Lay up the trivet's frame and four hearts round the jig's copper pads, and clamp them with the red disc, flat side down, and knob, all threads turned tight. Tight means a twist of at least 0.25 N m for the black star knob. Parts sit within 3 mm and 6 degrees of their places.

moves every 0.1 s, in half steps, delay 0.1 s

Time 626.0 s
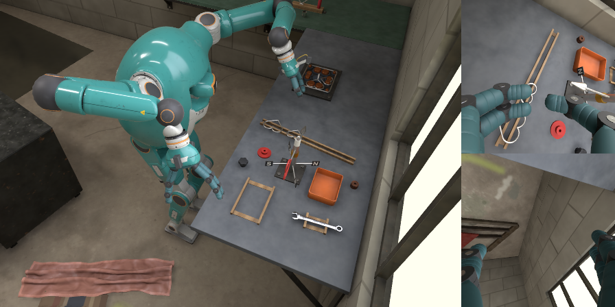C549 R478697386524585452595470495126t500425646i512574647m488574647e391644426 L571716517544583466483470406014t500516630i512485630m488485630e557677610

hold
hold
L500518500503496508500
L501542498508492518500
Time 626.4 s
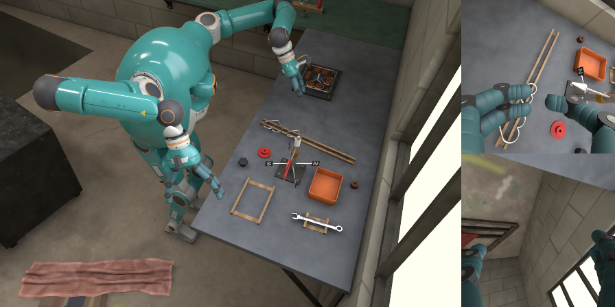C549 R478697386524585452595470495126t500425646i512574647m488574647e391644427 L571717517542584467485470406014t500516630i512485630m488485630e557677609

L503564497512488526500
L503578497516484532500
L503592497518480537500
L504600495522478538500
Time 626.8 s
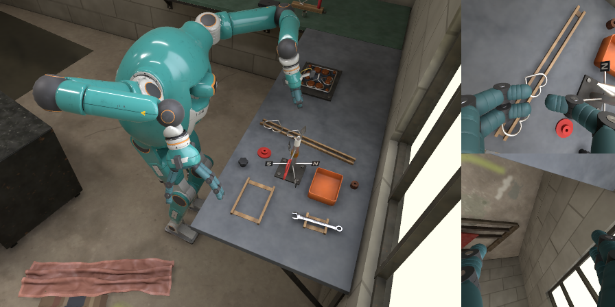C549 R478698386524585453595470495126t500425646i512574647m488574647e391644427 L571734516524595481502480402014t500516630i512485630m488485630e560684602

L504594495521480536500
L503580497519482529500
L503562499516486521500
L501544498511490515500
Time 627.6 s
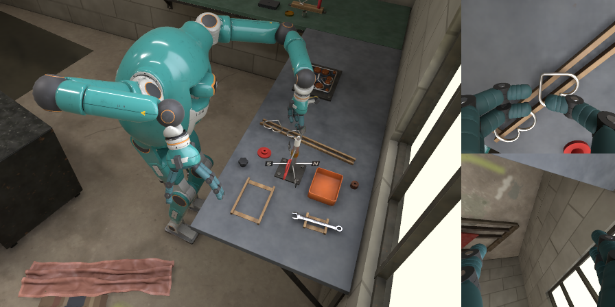C549 R479698386524585452595470495126t500425646i512574647m488574647e391644427 L571755516500600500521500402014t500516630i512485630m488485630e561694590

L500514500
L503530499500502500500
L503534499
L503526499
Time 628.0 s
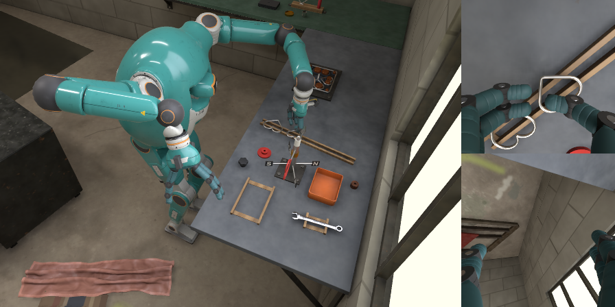C549 R479698386524585453595470495126t500425646i512574647m488574647e391644427 L571759516500600500520500402014t500516630i512485630m488485630e561696590

L500520500
L500520500
L500518500
L500516500
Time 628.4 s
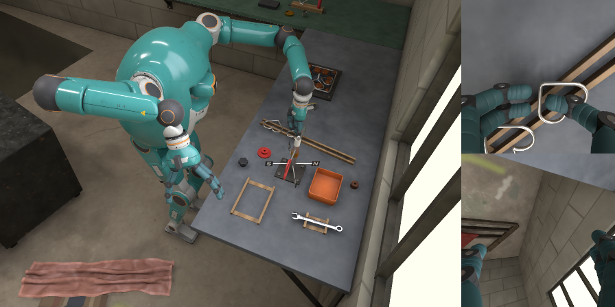C549 R479698386524585453595470495126t500425646i512574647m488574647e391644427 L572764516500600500520500402014t500516630i512485630m488485630e561699589

L500510500
Lm500499500
Lt500501501m500499501
hold
L499506502t500498501i500504500m500503501
L499502502t500496501i500505500m500504501
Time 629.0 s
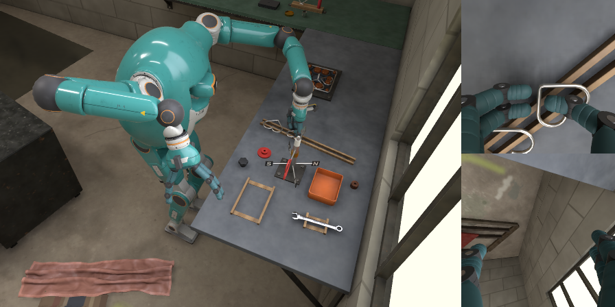C549 R478698386524585453595470495126t500425646i512574647m488574647e391644426 L572764515500600500520500402013t500515628i512485630m488485630e561700589

L499498502
Lt500497501i500505500m500504501
Lt500497500i500505500m500505500
Lt500497500i500505500m500505500
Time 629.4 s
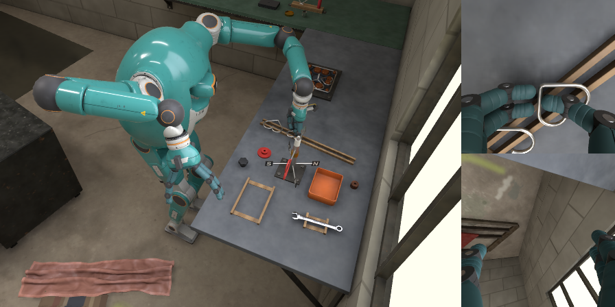C549 R479698386524585453595470495126t500425646i512574647m488574647e391644427 L572764515500600500520500402004t500511629i512491630m488490631e561699589

Lt500496500i500505500m500505500
Lt500501500i500501500m500500499
Lt500499499i500501499m500501499
Lt500498498i500502498m500502498
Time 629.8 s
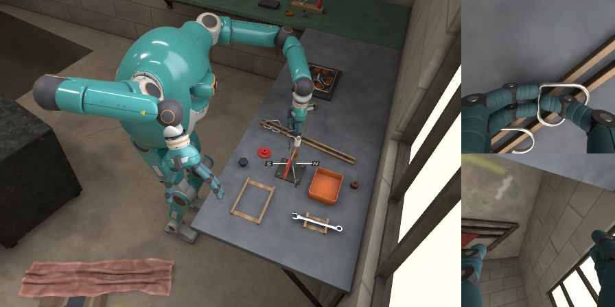C549 R478697386524585452595470495126t500425646i512574647m488574647e391644427 L572764516500600500520500402000t500510630i512493631m488493631e561699589

Lt500497498i500503498
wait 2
Lt500497498m500503499
Lt500496498
Lm500504499
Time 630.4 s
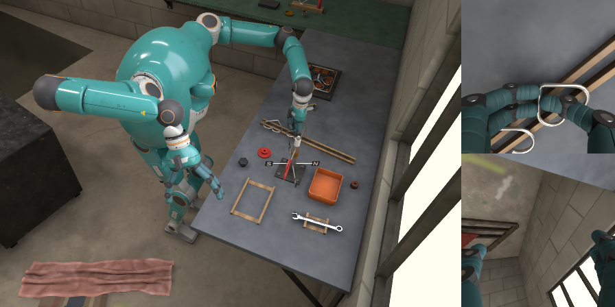C549 R479698386524585453595470495126t500425646i512574647m488574647e391644427 L572764516500600500520500402000t500510629i512494630m488493630e561699589

Lt500495497i500504498m500504498
L500500500
L500494500t500494497i500505498m500505498
L500488500
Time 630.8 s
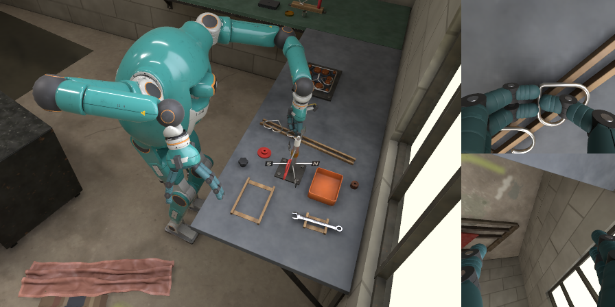C549 R479698386524585453595470495126t500425646i512574647m488574647e391644427 L571764516500600500520500402000t500510629i512494630m488494630e561699589

L500478500t500493496i500506497m500506497
L500472500t500492495i500507496
L501468498
L500468500t500491494m500507496
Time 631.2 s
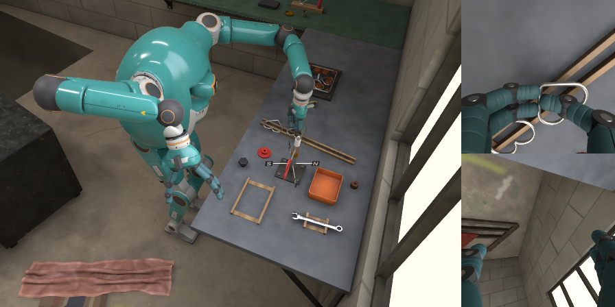C549 R479698386524585453595470495126t500425646i512574647m488574647e391644427 L571759516500600500520500402000t500510629i512494631m488494631e561696589

L500478500
Lt500490493i500508495m500508495
hold
Lt500489493i500509495m500509495
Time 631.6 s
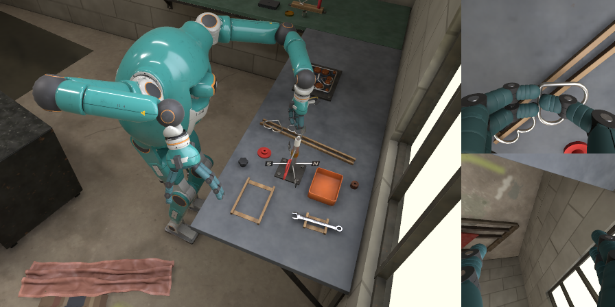C549 R479698386524585453595470495126t500425646i512574647m488574647e391644427 L571755516500600500520500402000t500510629i512494631m488494631e561695590

L499498502500502500500
L503484510501506498500t500488492i500510494m500510494
L509468522499512497500
L520466550493524489500t500487491i500511493e496470562
L528472579491534479500m500511493
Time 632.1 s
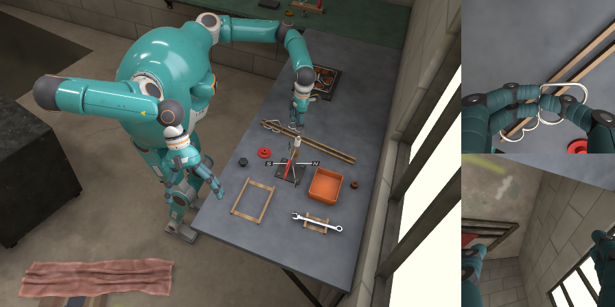C549 R479698386524585453595470495126t500425646i512574647m488574647e391644427 L573751519502600499513499401000t500510630i512494631m488494631e561691596

L533476598489538466500
L535476605489542455500
L535476605496542447500
L535480605505540446500
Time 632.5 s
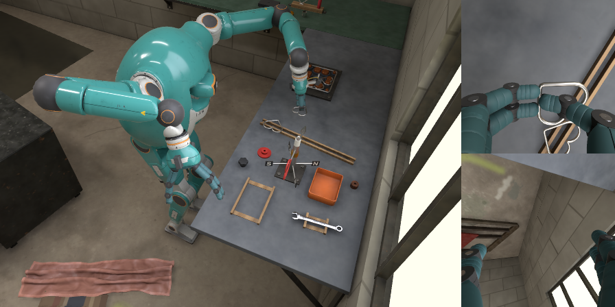C549 R479698386524585453595470495126t500425646i512574647m488574647e391644427 L581745540528595488482493402000t500510630i512494631m488494631e552685624

L537484606517538455500
L539490607528536466500
L541498605535536486500
L543506606538536506500
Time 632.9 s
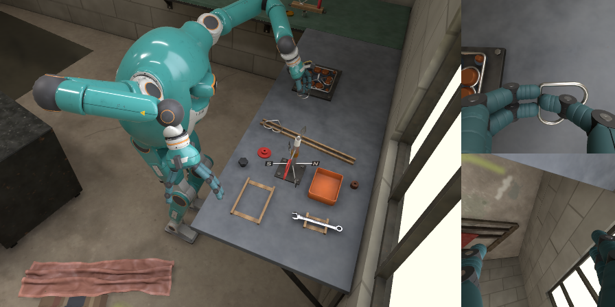C549 R478697386524585453595470495126t500425646i512574647m488574647e391644427 L588742560551585488459512410000t500510630i512494631m488494631e542680639

L545510607537536527500
L544516604533538542500
L545520601524540550500
L542524597515542551500e519510484
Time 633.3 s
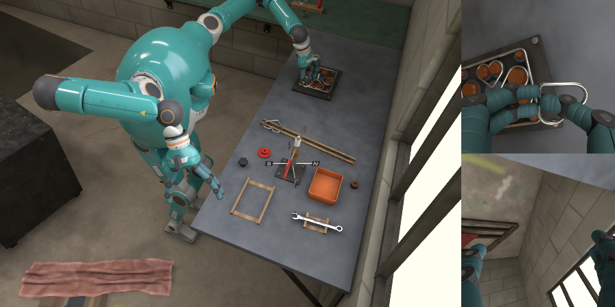C549 R478697386524585453595470495126t500425646i512574647m488574647e391644427 L598745583535594499433524430000t500510630i512494631m488494631e536675644

L538524591507540543500e523510479
L534520586502538533500e520516482
L528516568501530520500
L520516550501522509500
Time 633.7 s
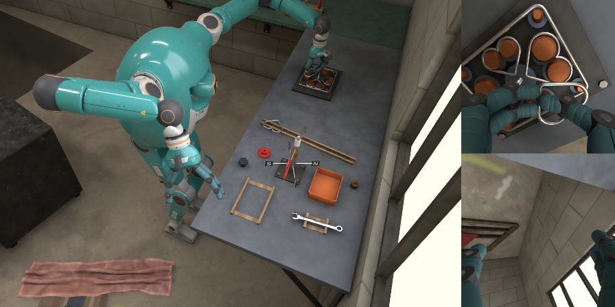C549 R479697386524585453595470495126t500425646i512574647m488574647e391644426 L606750605502600499410501456000t500509630i512494631m488494631e541679640

L513508528499514502500
hold
L499498502501500498500
L500498500
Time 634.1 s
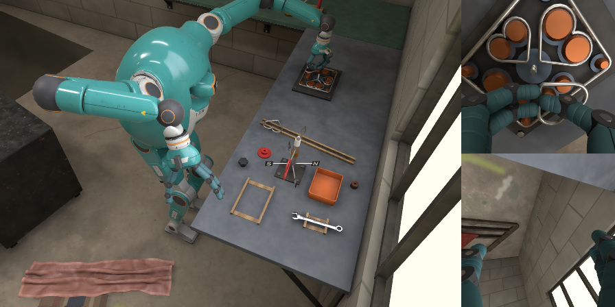C549 R479698386524585453595470495126t500425646i512574647m488574647e391644426 L608752610499600499407499464000t500509630i512494631m488494631e541680640

hold
hold
hold
L500516500
L501530503
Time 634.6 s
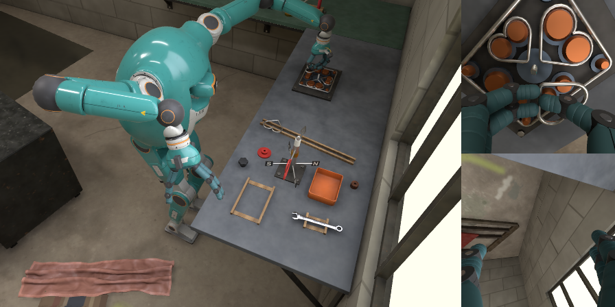C549 R478698386524585453595470495126t500425646i512574647m488574647e391644426 L608753610500600499407500464000t500509630i512494631m488494631e541680640

L501534503
L501528503
L500522500
L500516500
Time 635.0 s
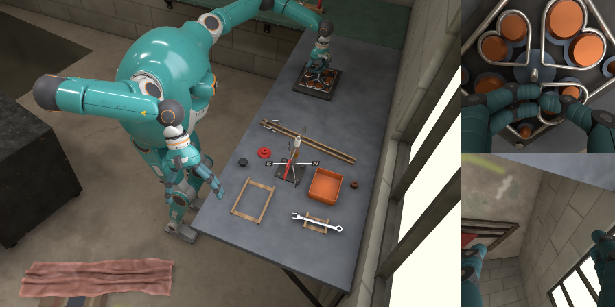C549 R479698386524585453595470495126t500425646i512574647m488574647e391644426 L608758610500600499407500464000t500509630i512494631m488494631e541682640

L500514500
L500512500
hold
hold
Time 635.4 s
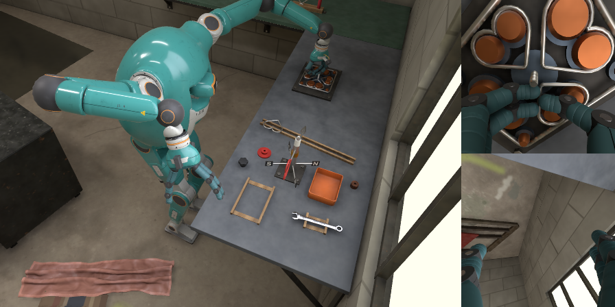C549 R478697386524585452595470495126t500425646i512574647m488574647e391644426 L608761610500600499407500464000t500509630i512494631m488494631e542684639

Lt500489493i500508495m500509494
L500500500t500496498i500503499m500503499
Lt500501500i500499500m500499500
Lt500502500i500498500m500498500
Lt500504500i500496500m500496500
Lt500505500i500495500m500495500
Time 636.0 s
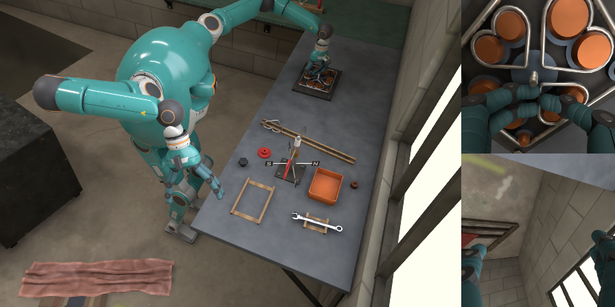C549 R479698386524585453595470495126t500425646i512574647m488574647e391644426 L608761610500600499407500464000t500510630i512493631m488493631e542684639

Lt500508500i500492500m500492500
Lt500505500m500492500
Lt500505501m500495500
L500496500t500503501m500498500
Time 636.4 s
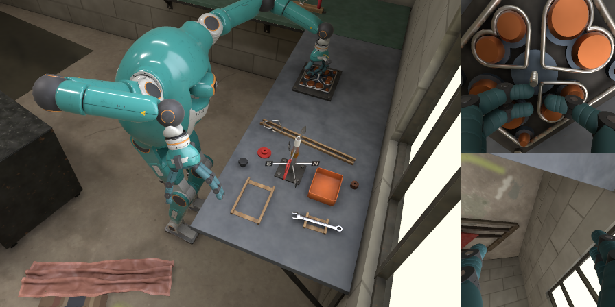C549 R479698386524585453595470495126t500425646i512574647m488574647e391644426 L608761610500600499407500464014t500517629i512486631m488485631e542684639

L500476500t500502500
L499452497
L492430486501502498500t500498500
L483420472501502492500
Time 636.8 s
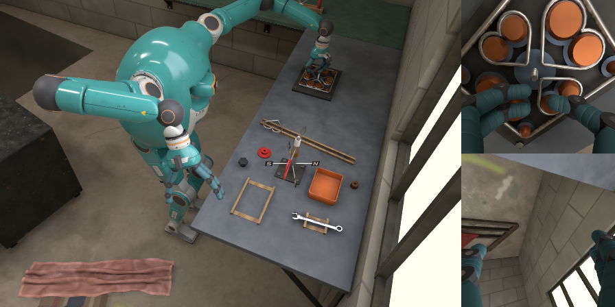C549 R479698386524585453595470495126t500425646i512574647m488574647e391644426 L608756610500600499407500464017t500519629i512484631m488484631e541682640

L466442449504502478500t500498500
L453468427504502467500
L444484410501504458500
L437488401499504451500
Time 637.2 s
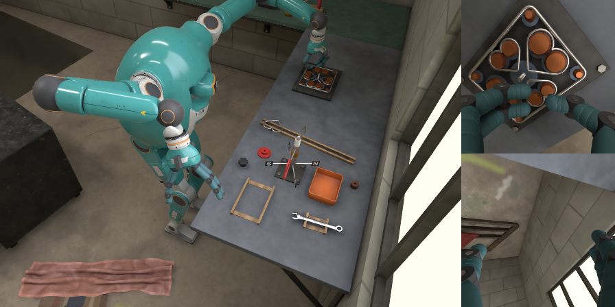C549 R479698386524585452595470495126t500425646i512574647m488574647e391644426 L602743600515599501407515465016t500517630i512484631m488484631e535675645

L431492393494506455500
L430496390488506470500
L432504391486506491500e536510473
L436510392489506511500
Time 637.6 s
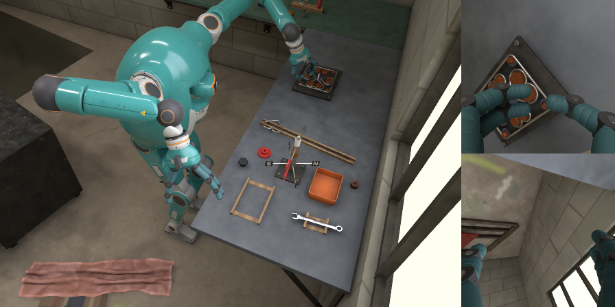C549 R478698386524585452595470494126t500425646i512574647m488574647e391644426 L588741578545589497415541467015t500517630i512484631m488484631e533673646

L440516394495506530500
L442522395499504542500
L442528395505504544500
L442532395510504542500
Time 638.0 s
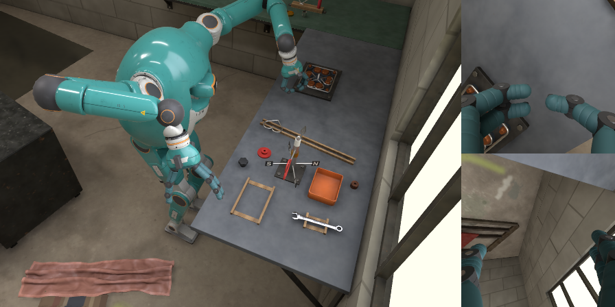C549 R478697386524585452595470494126t500425646i512574647m488574647e391644427 L573745552524597492407520469015t500517630i512484631m488484631e550681627

L444534400511504534500e555534384
L449532410510504523500
L457526428508502514500
L467522447
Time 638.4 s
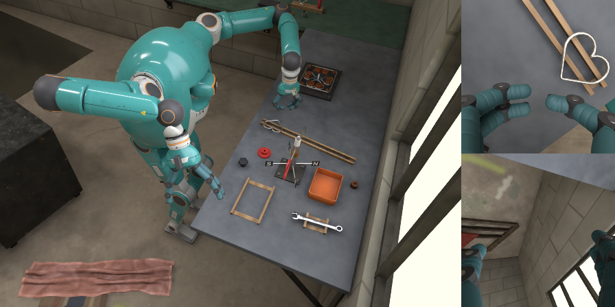C549 R479698386524585452595470494126t500425646i512574647m488574647e391644426 L561752531502600499404501473015t500517630i512484631m488484631e560688604

L480512467499502502500
L492506486
L499502497500500500500
hold
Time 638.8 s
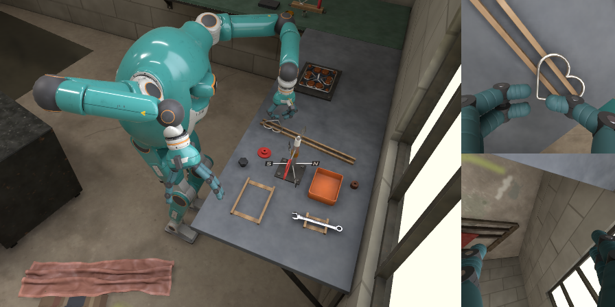C549 R479698386524585453595470495126t500425646i512574647m488574647e391644427 L557754525500600500403500474015t500517630i512484631m488484631e560690600

hold
L504518500498500499500
L506538500
L506540502498500499500
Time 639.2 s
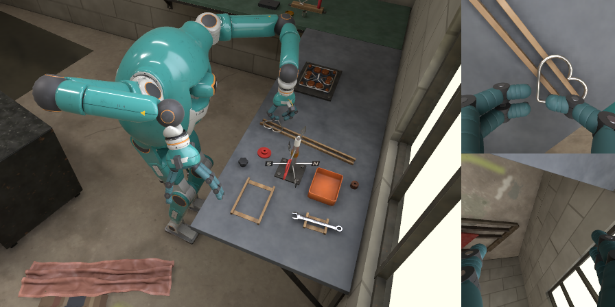C549 R478698386524585453595470495126t500425646i512574647m488574647e391644427 L558758525500600500404500474015t500517630i512484631m488484631e560692600

L504530501
L502524501
L500522500
L500514500
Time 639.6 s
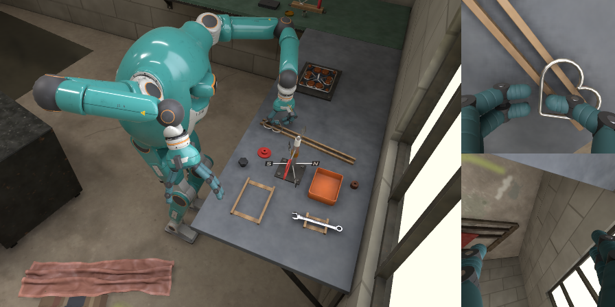C549 R478698386524585453595470495126t500425646i512574647m488574647e391644427 L558764526500600499404500474015t500517630i512484631m488484631e560694600

hold
hold
L502502501t500498502i500505500m500504500
L502498501t500497502m500505500
Li500506500m500505500
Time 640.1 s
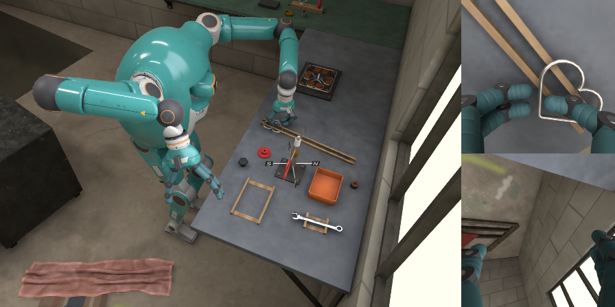C549 R478698386524585453595470495126t500425646i512574647m488574647e391644426 L558764525500600499404500474012t500515628i512486631m488486631e560695600

Lt500497501i500506500m500505500
Lt500497500i500506499m500505500
Lt500497500i500506499m500505500
Lt500496500i500500499m500505500
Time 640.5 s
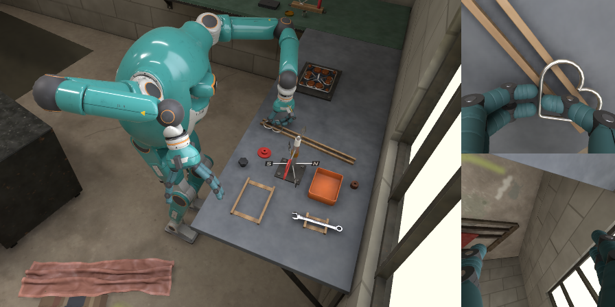C549 R479698386524585453595470495126t500425646i512574647m488574647e391644427 L558764525500600499404500474001t500511629i512492631m488492631e560695600

Lt500501500i500501499m500501500
Lt500499499i500503498m500501498
Li500504498m500502498
Lt500498499
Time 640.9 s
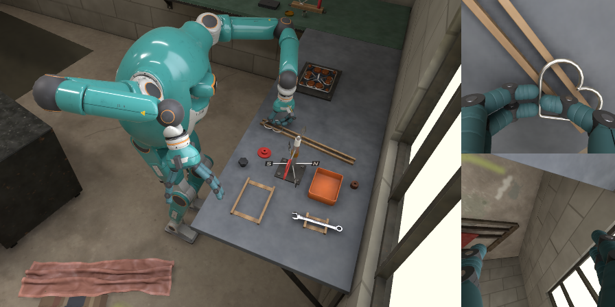C549 R478698386524585453595470495126t500425646i512574647m488574647e391644427 L558764525500600499404500474000t500510629i512493631m488493630e560695600

Li500503499
hold
Lt500497499
L500500500
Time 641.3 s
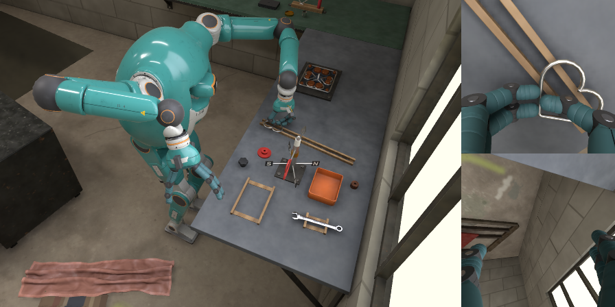C549 R478698386524585452595470495126t500425646i512574647m488574647e391644427 L558764525500600499404500474000t500510629i512494630m488494630e560695600

Lm500502499
hold
L500496500
L500488500
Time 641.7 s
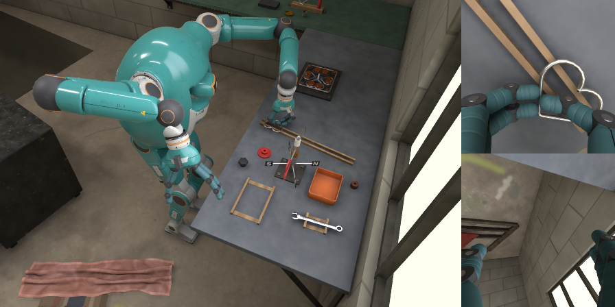C549 R478698386524585453595470495126t500425646i512574647m488574647e391644427 L558764525500600499404500474000t500510629i512494631m488494630e560695600

L500478500t500496498i500503499m500503499
L500472500t500495497i500504499m500504499
L500468500
L498468499t500494496i500505498m500505498
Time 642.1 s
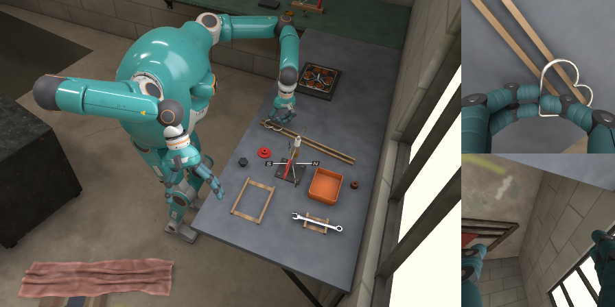C549 R479698386524585453595470495126t500425646i512574647m488574647e391644427 L558758525500600499404500473000t500510630i512494631m488494631e560692600

L500478500t500493495i500505497m500506497
hold
Lt500491495i500506497
hold
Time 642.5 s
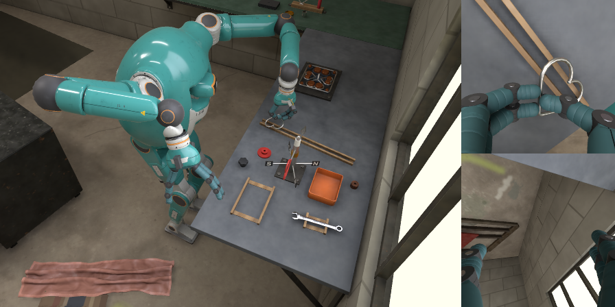C549 R479698386524585453595470495126t500425646i512574647m488574647e391644427 L558755526501600499404500474000t500510630i512494631m488494631e560691601

L500498500t500490493i500507496m500507496
L500478500500496500500
L502456505500490500500
L512454519500470500500t500489492i500508495m500508495
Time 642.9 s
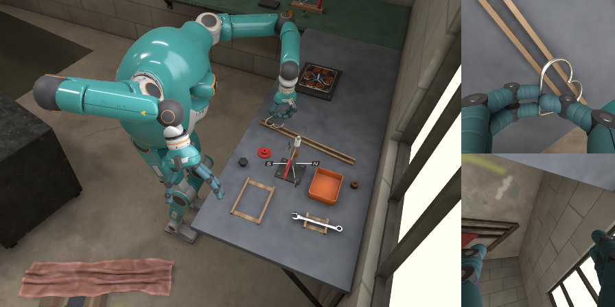C549 R479698386524585453595470495126t500425646i512574647m488574647e391644427 L558751526501600499405500470000t500510630i512494631m488494631e560688601

L523466536499448502500e491472540
L533478555499434502500
L540484564500430500500
L541488567500428500500
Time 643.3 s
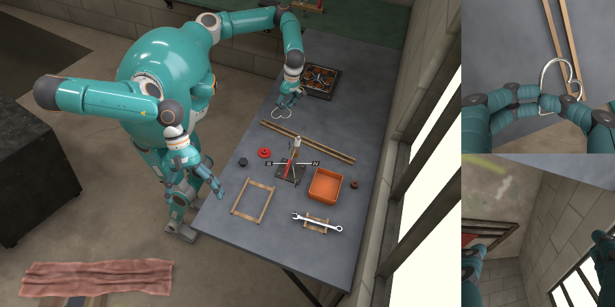C549 R479698386524585453595470495126t500425646i512574647m488574647e391644427 L564745535500600499422499437000t500510630i512494631m488494631e559684608

L540488569500428500500
L540488569499428502500
L541488567500428500500
L541492567500428500500
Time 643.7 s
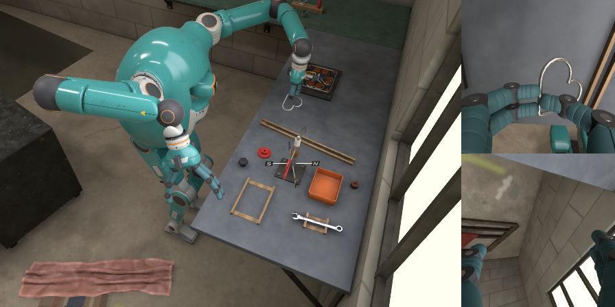C549 R479698386524585453595470495126t500425646i512574647m488574647e391644427 L573743549500600499466499406000t500510630i512494631m488494631e554681621

L540494569500428500500
L540494569500428500500e476484536
L540496569500428500500e474480535
L541498567500428500500
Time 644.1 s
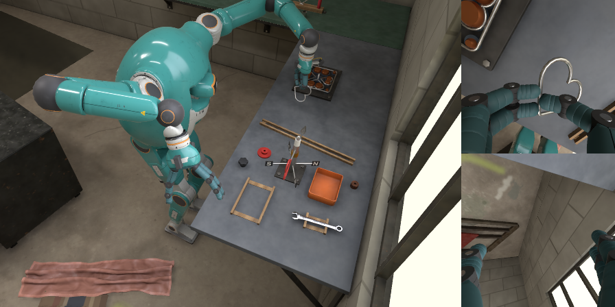C549 R479698386524585453595470495126t500425646i512574647m488574647e391644427 L583741566500600499527499404000t500510630i512494631m488494631e547677632

L541500567500428500500
L542504569502428501500
L542504569500430500500
L541506567500430500500
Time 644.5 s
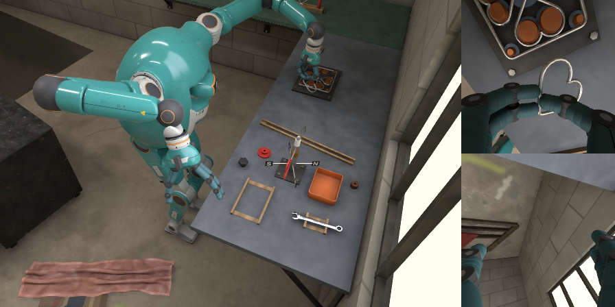C549 R479698386524585453595470495126t500425646i512574647m488574647e391644427 L592742581500600499572499431000t500510630i512494631m488494631e542676637

L541508567500428500500
L539510566500428500500
L540512569500428500500
L540512569500428500500
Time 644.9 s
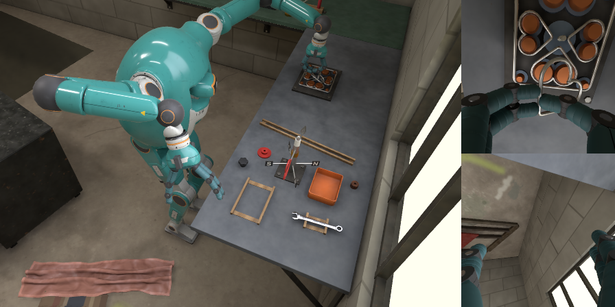C549 R479698386524585453595470495126t500425646i512574647m488574647e391644427 L601744595500600499598500478000t500510630i512494631m488494631e540677640

L541510567502430501500
L537510561502434501500
L533510555500442500500t500489491i500507496
L524508543501454498500
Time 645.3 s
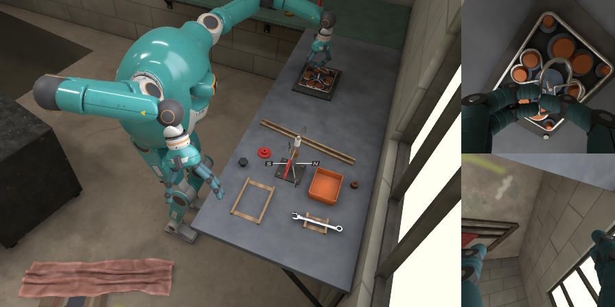C549 R479698386524585453595470495126t500425646i512574647m488574647e391644427 L608746607499600499597501522000t500510630i512494631m488494631e541678640

L518506530501468498500
L510504514500482500500
L503502503
hold
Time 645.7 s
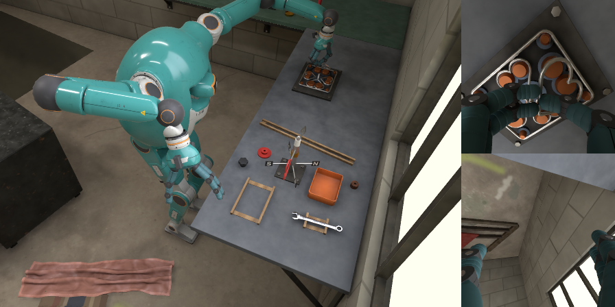C549 R479698386524585453595470495126t500425646i512574647m488574647e391644427 L611747613500600498591501542000t500510630i512494631m488494631e542680639

L500498500
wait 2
L502516501503504499500
L503532499503506499500e507504494
L501534498502504501500
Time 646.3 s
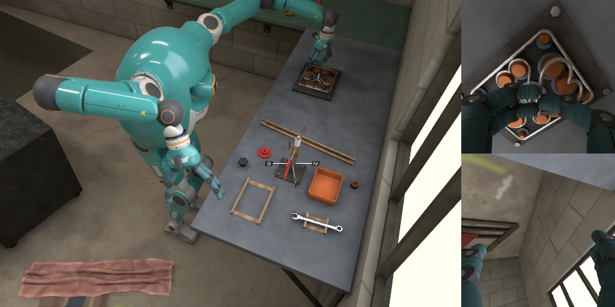C549 R478698386524585453595470495126t500425646i512574647m488574647e391644427 L611749613500600500591500540000t500510630i512494631m488494631e542680638

L500524500
L497524501
L498522499
L498522499
